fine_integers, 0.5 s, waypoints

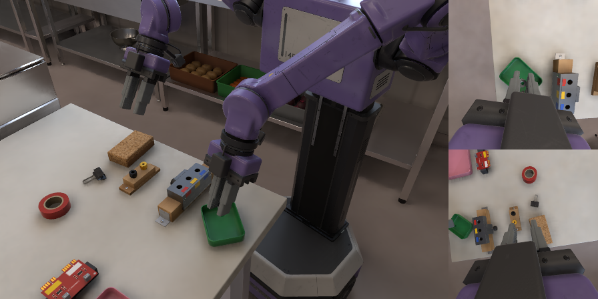R 559 -175 165, 56 9 -82, 17 -98 1, 32. L 573 114 71, 37 0 -93, 0 -100 0, 17. Camera 926 475 608, -56 -55 -62, -70 71 0
55856,-17480,16521,-29438,-2622,-9179,3171,57315,11434,7085,30846,60,5954,1654

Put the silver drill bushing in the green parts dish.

55858,-17477,16518,-29438,-2620,-9188,3171,57332,11419,4487,30839,56,5959,0
